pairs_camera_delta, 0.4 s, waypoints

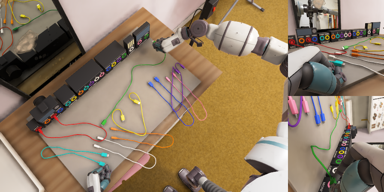R 73 -295 1147, -57 -29 77, -69 68 -25, 2, tips 22 43 153, 24 75 155, 9 56 79. L -188 372 1036, 31 -22 93, 53 85 2, 0, tips 48 -79 126, 30 -53 80, 8 -49 80. Base. Camera 1095, 0 -31 -95

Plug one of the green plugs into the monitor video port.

R: position x=-19 y=-20 z=+38 rotation rx=+0.2 ry=+0.5 rz=+1.1 grip=-2 thumb thumb_x=+2 thumb_y=+23 thumb_z=-8 index index_x=+4 index_y=-24 index_z=-9 middle middle_x=+0 middle_y=+0 middle_z=+0 | L: position x=+0 y=+3 z=+10 rotation rx=+0.4 ry=+1.4 rz=-0.6 thumb thumb_x=-1 thumb_y=-1 thumb_z=-1 index index_x=+0 index_y=+0 index_z=+0 middle middle_x=+0 middle_y=+1 middle_z=+2
